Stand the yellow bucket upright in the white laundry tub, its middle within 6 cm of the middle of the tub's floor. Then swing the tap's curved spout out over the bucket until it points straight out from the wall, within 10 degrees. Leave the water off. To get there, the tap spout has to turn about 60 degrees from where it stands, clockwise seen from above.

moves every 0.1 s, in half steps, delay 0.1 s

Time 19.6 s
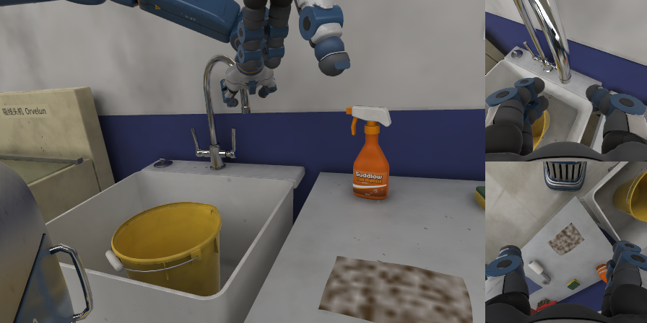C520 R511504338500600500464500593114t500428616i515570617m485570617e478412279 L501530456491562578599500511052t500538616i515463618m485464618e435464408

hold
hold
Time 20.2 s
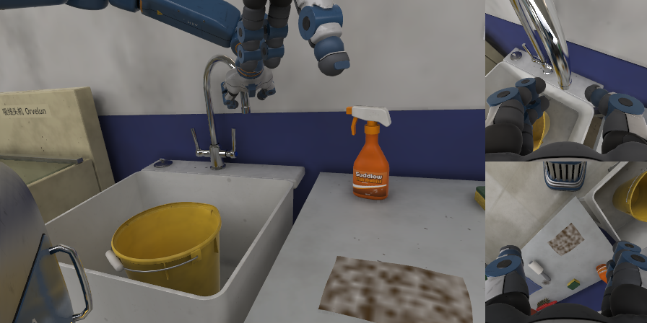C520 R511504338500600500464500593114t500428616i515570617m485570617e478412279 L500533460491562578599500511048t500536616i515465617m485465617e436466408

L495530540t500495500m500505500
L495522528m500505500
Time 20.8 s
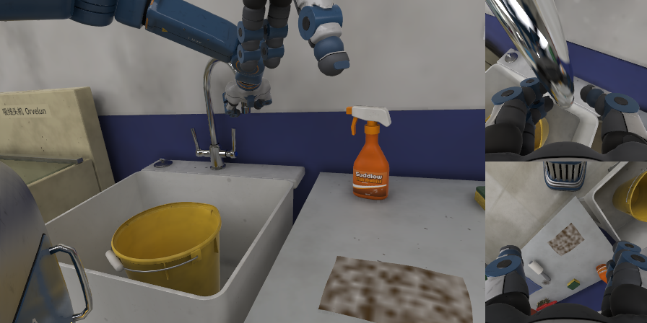C520 R511504338500600500464500593114t500428616i515570617m485570617e478412279 L499540468491562578599500511035t500529615i515471617m485471616e437472408

Lt500497501m500502501
Lt500491501i500508501m500508501
Lt500494500i500505500m500506500
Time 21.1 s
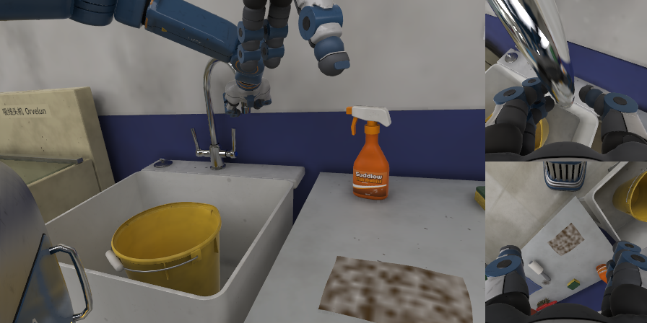C520 R511504338500600500464500593114t500428616i515570617m485570617e478412279 L499540468491562578599500511033t500528615i515473617m485473617e436472408

Lt500494497i500506498m500506498
Lt500498500i500502500m500502500
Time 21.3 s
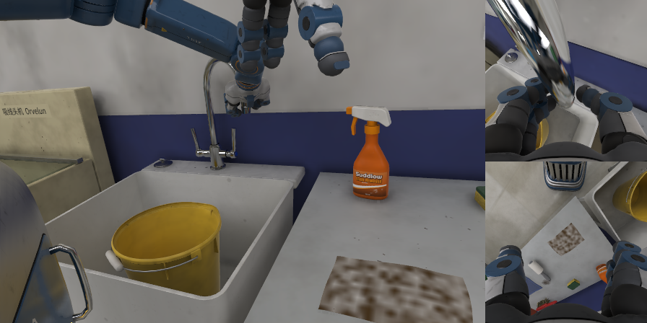C520 R511504338500600500464500593114t500428616i515570617m485570617e478412279 L499540468491562578599500511025t500523616i515476618m485476618e436472408

Lt500496500i500505500m500504500
Lt500498502i500503501
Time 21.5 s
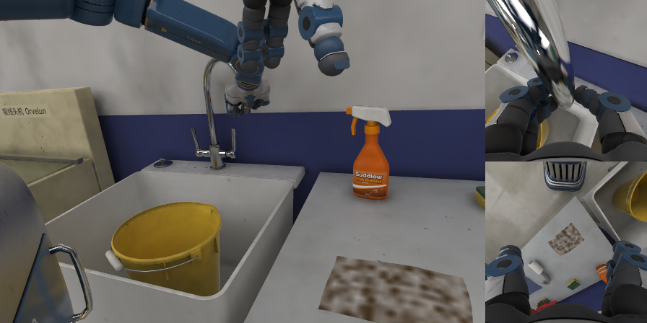C520 R511504338500600500464500593114t500428616i515570617m485570617e478412279 L499540468491562578599500511020t500521614i515479617m485478617e436472408

Lt500497501i500504500m500504500
Lt500496498i500503498m500504498
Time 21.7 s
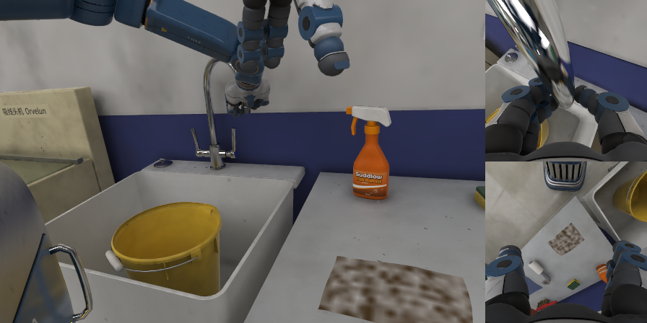C520 R511504338500600500464500593114t500428616i515570617m485570617e478412279 L499539468491562578599500511018t500520616i515480618m485479618e436472408

Lt500491494i500507496m500508496
Lm500508495
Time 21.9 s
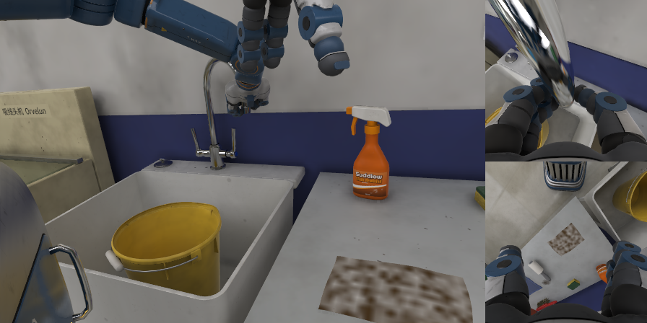C520 R511504338500600500464500593114t500428616i515570617m485570617e478412279 L499539468491562578599500511017t500520616i515482617m485479618e436472408

Li500506497m500509496
Lt500493497i499504499m500507497
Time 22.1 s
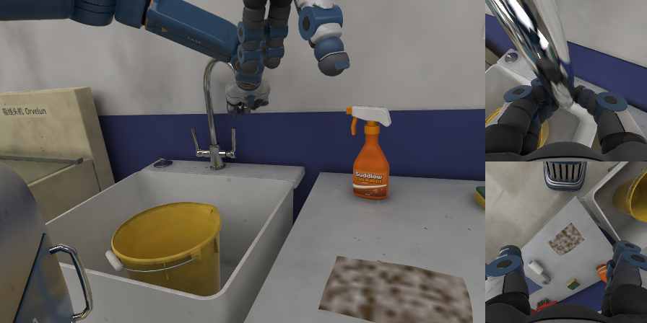C520 R511504338500600500464500593114t500428616i515570617m485570617e478412279 L499540468491562578599500511015t500519615i516483616m484480617e436472408

L498498496
L483498489501506498500t500494498i499503499
L464498478501514498500t500494497m501507497
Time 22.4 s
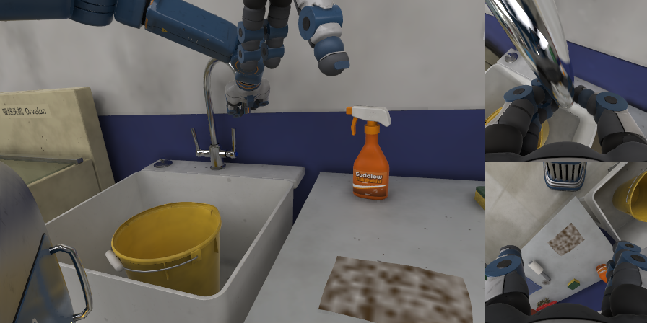C520 R511504338500600500464500593114t500428616i515570617m485570617e478412279 L499540468491562578599500511015t500519615i516483617m484480617e436472408

L438498470500520500500
L421498467500524500500e410452521
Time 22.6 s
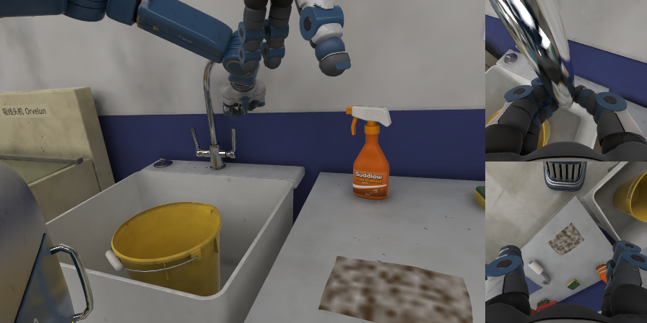C520 R511504338500600500464500593114t500428616i515570617m485570617e478412279 L496540466496561579600500506015t500519615i516483617m484480617e431469410

L412498473500526500500e402452515
L409498481500526500500e402456508
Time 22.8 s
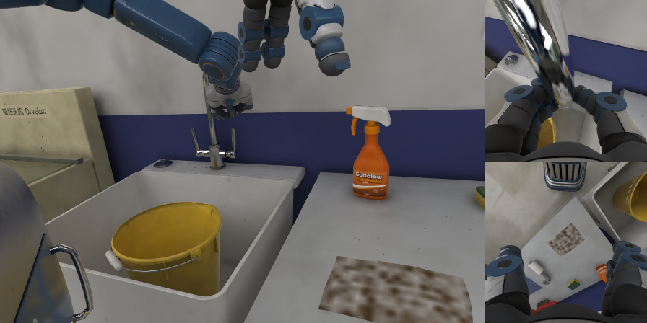C520 R511504338500600500464500593114t500428616i515570617m485570617e478412279 L487540462503561579600500496015t500518615i516483617m484479617e421463413

L407500490500526500500t500493496m502509496
L407500497500526500500
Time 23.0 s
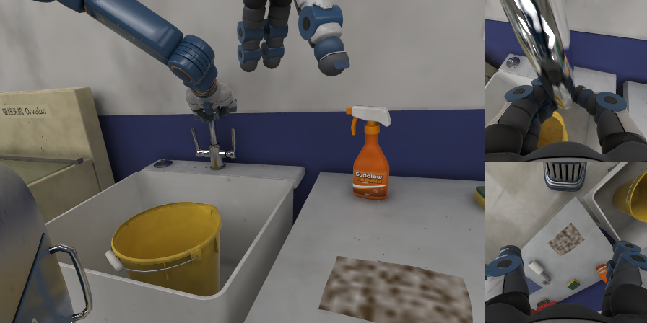C520 R511504338500600500464500593114t500428616i515570617m485570617e478412279 L477540460511561578599500486014t500518615i516484616m484479617e411458414

L408500507500526500500
L415498515498526499500
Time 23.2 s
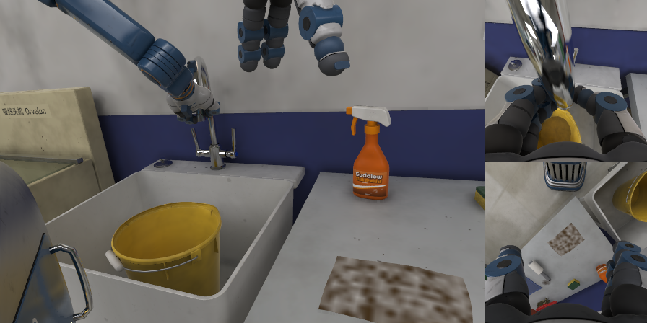C520 R511504338500600500464500593114t500428616i515570617m485570617e478412279 L467540459519561577597500476014t500518614i516484616m485479618e401453413

L431498516500520500500
L452498513500514500500t500496498i498502499m500508496
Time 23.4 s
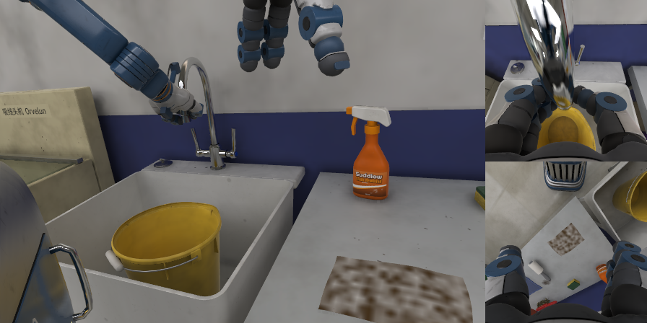C520 R511504338500600500464500593114t500428616i515570617m485570617e478412279 L458540461527562574594500466014t500518614i516484616m485479618e391450411

L476498507t500499500i499501500m500503499
Lt500501500i499500500m500499500
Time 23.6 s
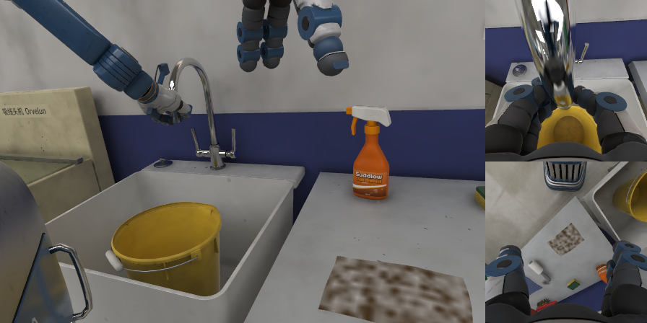C520 R511504338500600500464500593114t500428616i515570617m485570617e478412279 L453540463531562572592500460014t500518614i517483617m485479618e386448410

Lt500501500i500499500
Lt500502499i500498499m500498499
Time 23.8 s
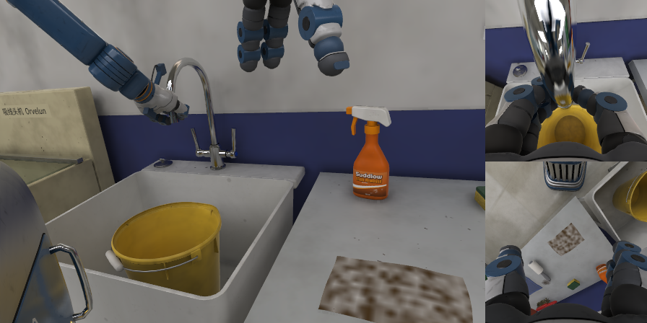C520 R511504338500600500464500593114t500428616i515570617m485570617e478412279 L452540463532562572592500460016t500519615i517483617m485478618e385448409

Lt500502499i500498499m500498499
Lt500506500i499493499m500494499
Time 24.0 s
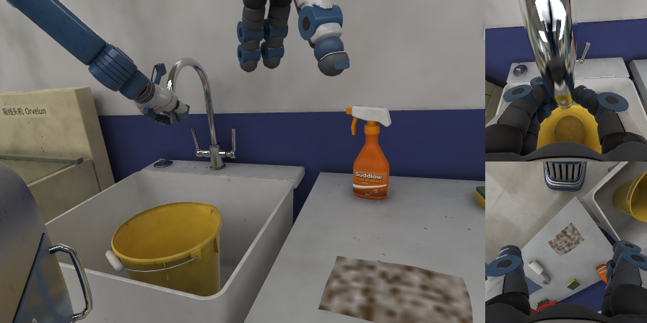C520 R511504338500600500464500593114t500428616i515570617m485570617e478412279 L452540463532562572592500460018t500520615i517482617m485477618e385448409

Lt500508501i499491500m500496500
Li499493501
